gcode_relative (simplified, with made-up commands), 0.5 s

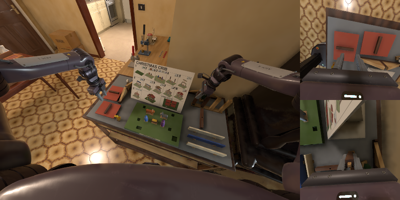R 611 -297 129, 7 25 -97, 97 -26 1, 20. L 544 359 143, 0 0 -100, 99 -17 0, 36. Base. Head 4 52. Camera 133 6 672, 61 5 -79, 7 -100 0

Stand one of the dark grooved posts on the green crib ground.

T1 G91 G1 X-63.4 Y78.3 Z49.8 A0.0 B0.0 C0.0 S0.5
T2 G91 G1 X-0.3 Y0.2 Z0.1
